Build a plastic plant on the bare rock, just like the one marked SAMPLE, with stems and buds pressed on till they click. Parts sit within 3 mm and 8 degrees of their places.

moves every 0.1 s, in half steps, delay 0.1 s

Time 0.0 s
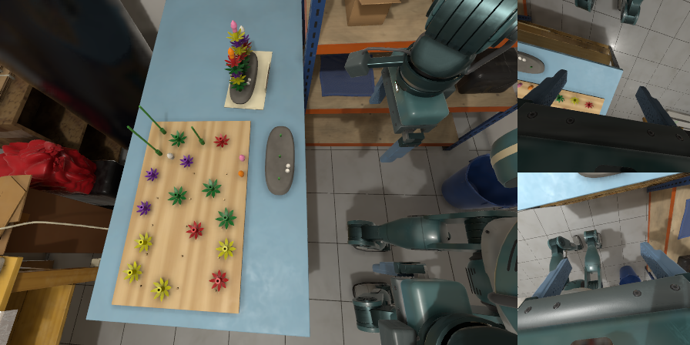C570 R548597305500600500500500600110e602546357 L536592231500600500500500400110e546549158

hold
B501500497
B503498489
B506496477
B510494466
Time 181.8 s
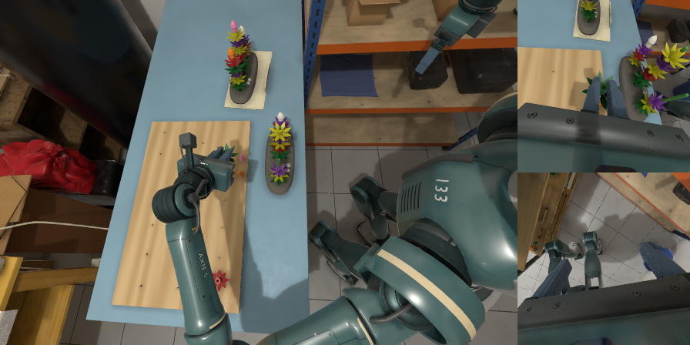C570 R602622368501600500573500568110e676571364 L470627311524564573595500469012e480613204

L571470456500538500500
L569470457499538498500
L567470458499538498500
L562474461500536500500
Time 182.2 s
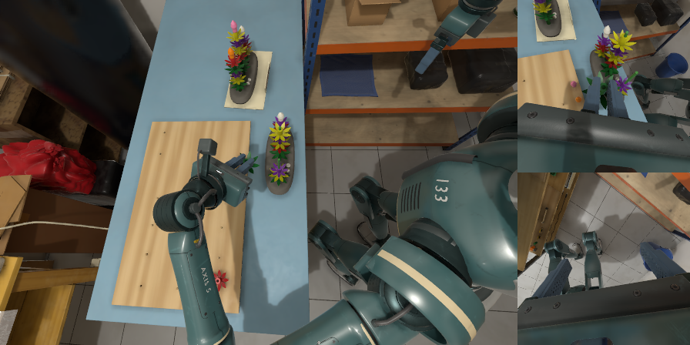C570 R602622368501600500573500568110e676571364 L484621302542564564584500445012e481612200

L553478468500530500500
L534486480499518498500
L512494492
L502500499500502500500
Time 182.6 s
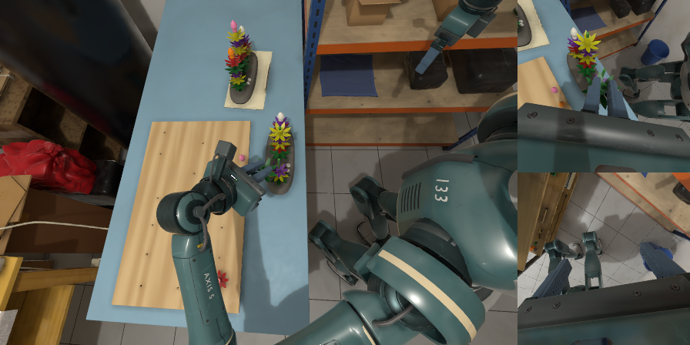C570 R602622368501600500573500568110e676571364 L494617297553564556573500431012e482612199

hold
L500500500
hold
L501500502
L515500516
Re500502500 L528502531e490494522
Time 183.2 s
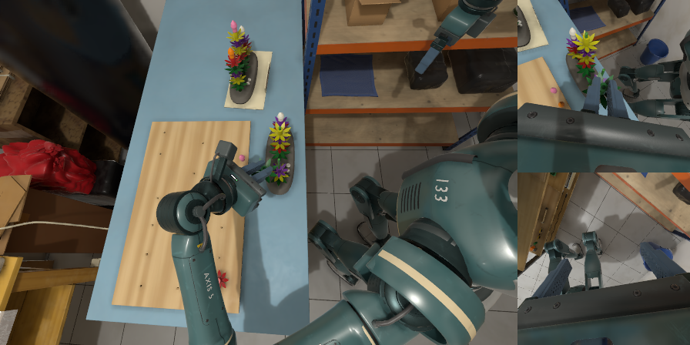C570 R602622368501600500573500568110e676571364 L494617297553564556572500431012e482612199

L534502538
L530502533
L521506521
L512510513
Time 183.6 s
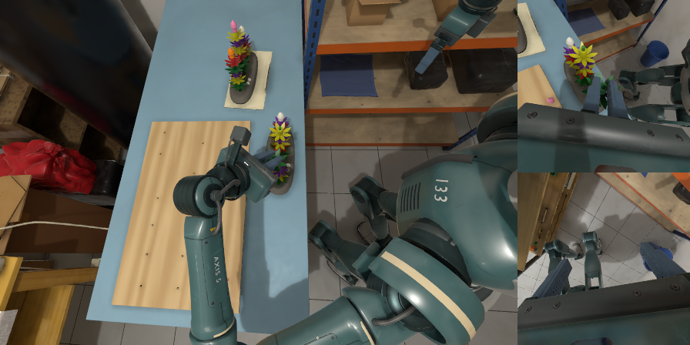C570 R602622368501600500573500568110e676571364 L500618304553564555572500431012e479611204

L509512508
L507514504
L502516501
L500516500
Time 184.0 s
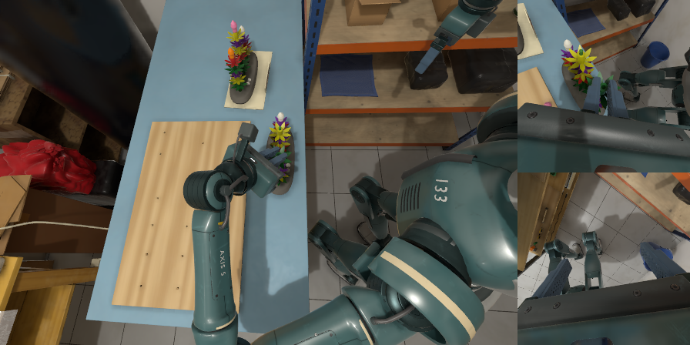C570 R602622368501600500573500568110e676571364 L502620306553564556572500431012e479611205

hold
L499504498
hold
hold
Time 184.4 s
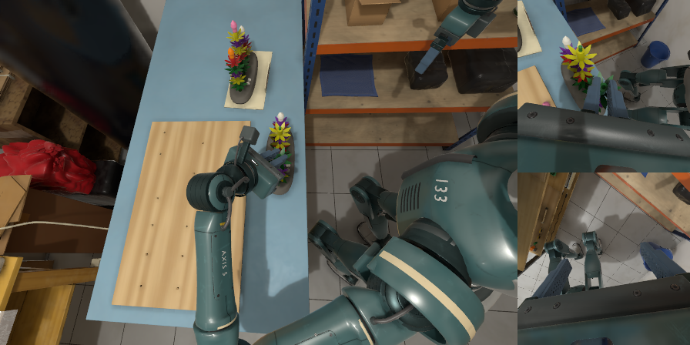C570 R602622368501600500573500568110e676571364 L502622305553564556572500431012e479612205

L500516500
L500536500
L500548500
L500550500
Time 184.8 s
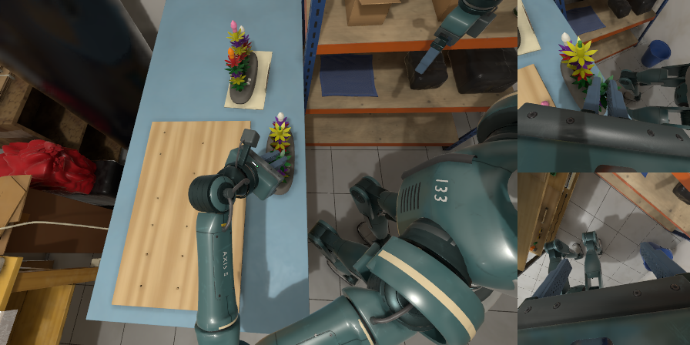C570 R602622368501600500573500568110e676571364 L502626305553564556572500431012e480613204

L500540500
L500528500
L500514500
L500506500
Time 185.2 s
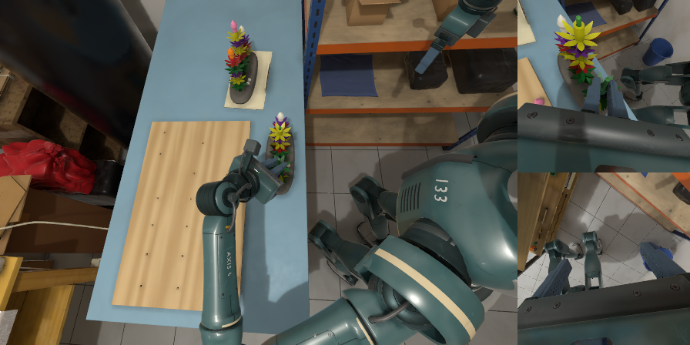C570 R602622368501600500573500568110e676571364 L502634306553564556572500431012e480614202

hold
hold
L500504500498500499518
hold
hold
